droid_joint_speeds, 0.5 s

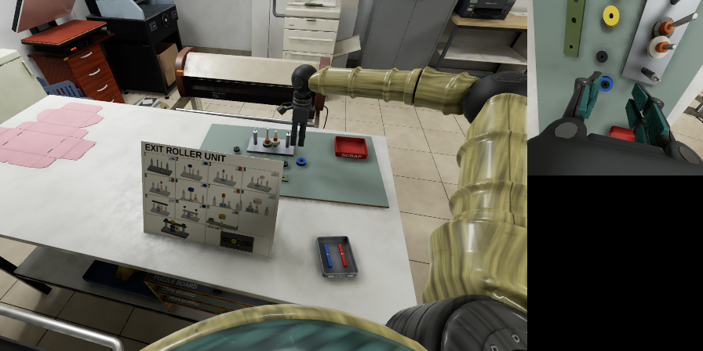R joints 101 61 68 90 95 77 -30, 785 -474 126, 1 0 -100, 84 -53 0, 51. Torso joints 809. Base. Head -24 46. Camera 123 -35 719, 64 -28 -72, -41 -91 0

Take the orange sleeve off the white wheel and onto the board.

[-0.09, -0.35, 0.10, -0.46, 0.09, 0.05, -0.11, 0.54, -0.002, 0.000, 0.000, -0.002, 0.00, 0.00]
